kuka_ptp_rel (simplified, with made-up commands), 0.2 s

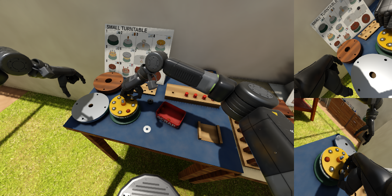R joints 90 9 -77 78 99 -65 -32, 489 122 64, 0 4 -100, -10 99 4, 6, tips 18 31 107, 18 60 108, 7 44 67, -10 41 60, -22 41 54. L joints 101 81 -85 105 88 -60 8, 502 397 103, 0 0 -100, -95 30 0, 56, tips 15 2 125, 15 -95 125, 7 -43 75, -10 -41 66, -21 -39 60. Torso joints 187. Base. Head 6 40. Camera 156 11 465, 65 7 -76, 10 -100 -1

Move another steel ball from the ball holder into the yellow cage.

R: PTP_REL {A1 -0.63, A2 -0.02, A3 -0.21, A4 -0.09, A5 -0.41, A6 0.40, A7 -0.29}
R: GRIP(2.7)
L: GRIP(56.2)
